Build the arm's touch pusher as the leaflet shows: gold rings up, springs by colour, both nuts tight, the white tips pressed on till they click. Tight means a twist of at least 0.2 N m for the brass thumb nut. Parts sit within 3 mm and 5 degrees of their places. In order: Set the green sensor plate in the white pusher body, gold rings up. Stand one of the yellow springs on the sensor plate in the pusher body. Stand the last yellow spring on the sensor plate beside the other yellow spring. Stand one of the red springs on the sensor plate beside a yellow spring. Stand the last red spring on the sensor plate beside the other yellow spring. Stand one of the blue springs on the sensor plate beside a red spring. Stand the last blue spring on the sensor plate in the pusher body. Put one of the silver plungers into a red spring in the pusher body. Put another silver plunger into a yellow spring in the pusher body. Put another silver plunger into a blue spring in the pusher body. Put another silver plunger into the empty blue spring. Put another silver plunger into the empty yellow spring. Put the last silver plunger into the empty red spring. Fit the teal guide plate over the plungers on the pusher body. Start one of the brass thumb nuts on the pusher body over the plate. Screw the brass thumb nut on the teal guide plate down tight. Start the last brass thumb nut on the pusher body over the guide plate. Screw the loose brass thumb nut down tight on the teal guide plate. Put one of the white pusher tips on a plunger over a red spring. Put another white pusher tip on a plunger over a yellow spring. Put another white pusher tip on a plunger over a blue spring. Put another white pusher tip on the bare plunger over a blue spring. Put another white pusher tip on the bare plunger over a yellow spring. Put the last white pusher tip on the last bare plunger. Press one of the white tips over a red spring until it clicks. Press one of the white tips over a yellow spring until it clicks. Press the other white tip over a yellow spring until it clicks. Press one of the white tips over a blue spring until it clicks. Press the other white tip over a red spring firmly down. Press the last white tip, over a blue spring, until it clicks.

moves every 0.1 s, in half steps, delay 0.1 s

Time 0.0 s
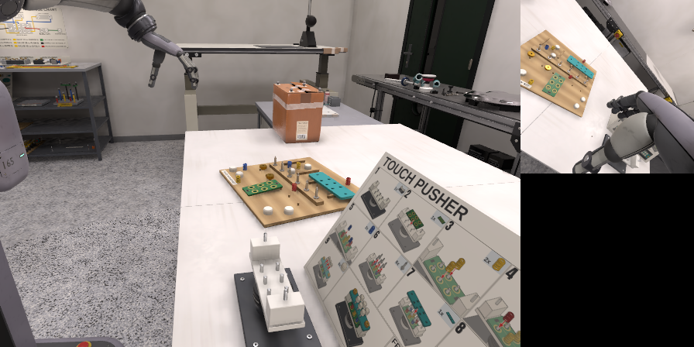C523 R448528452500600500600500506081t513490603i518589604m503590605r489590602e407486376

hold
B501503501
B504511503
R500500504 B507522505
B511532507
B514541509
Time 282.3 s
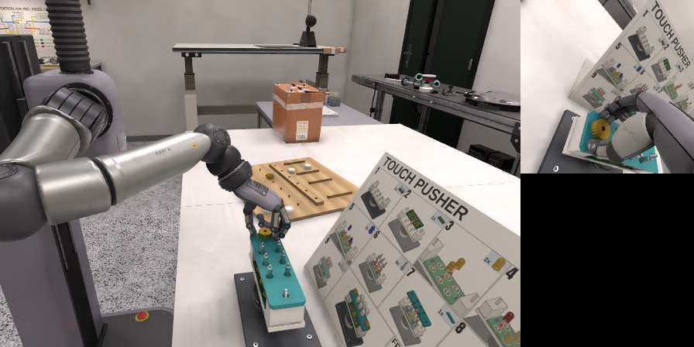C523 R502588388500600500600500491032t512517604i520562605m506561605r491534555e423550337

R500498500500392500500
R502498499499402498500
R503498501501430497500
hold
R499498503500486500500
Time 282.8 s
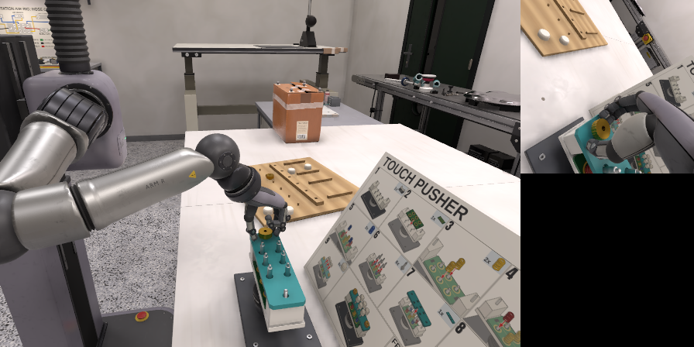C523 R503588387500600501583499555032t512517604i520562605m506561605r491534555e420554337

hold
hold
hold
Rt500507500i500493500m500495500
Rt500510500i500490500
R501500502t500504500i500494500m500495500
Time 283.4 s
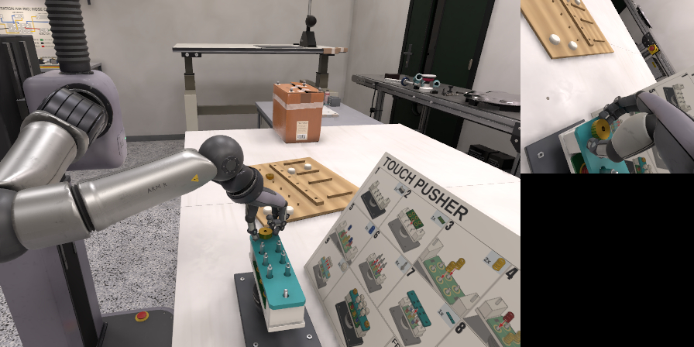C523 R502588387500600501581500558023t513521604i520557605m506558605r491534555e420554337

Rt500498500i500499500m500495500
Rt501506498i499498499m499497499
Rt502521494i498491498m499492497r500500498
Rt503527490i498488496m499490495
Rt503525491r500500497
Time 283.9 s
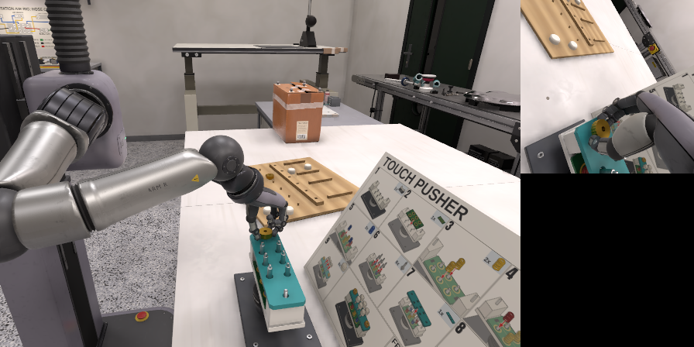C523 R502588387500600501581500558019t512523604i520555605m505555605r491534554e420554337

Ri498488496m500489496
Rt503527489i498486495m500488495r500500498
Rt504531486i498485494m500486494r500500498
Rt504532485i498484494r500500498
Rt505533484i498483494m499485493r500501498
Rr500501498
Rr500501498
hold
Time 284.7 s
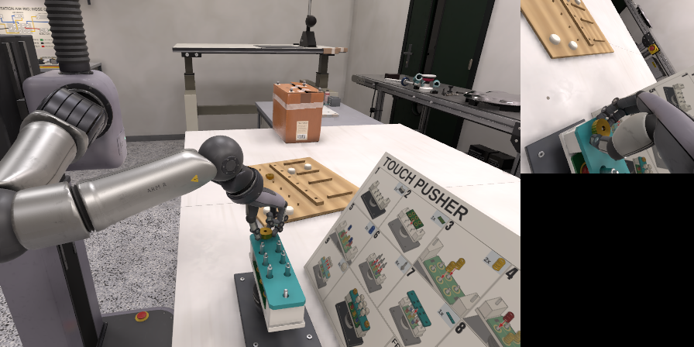C523 R502588387500600501581500558018t512524604i522554605m504555605r491535549e420554337

R501498502500514500500t504532485i496485494r500501498
R501498502500538500500t504531486m501486494
R501500502500568500500e496506501
R501500502498598501500t506530487i497485495
R502500499500608500500
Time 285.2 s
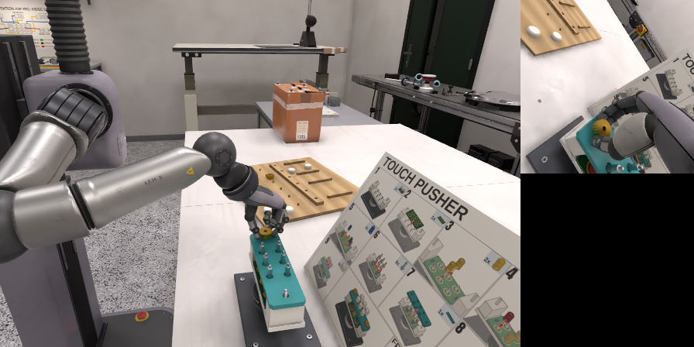C523 R502588388499600500597500526017t506525603i521553605m506557605r491536547e420554338

R504498499499600498500t512527489i497487495
R504498494499572498500t512526489i497490496
R502498493499540498500t514525490i497492497
Rt514524491m498486494
Rt515523491
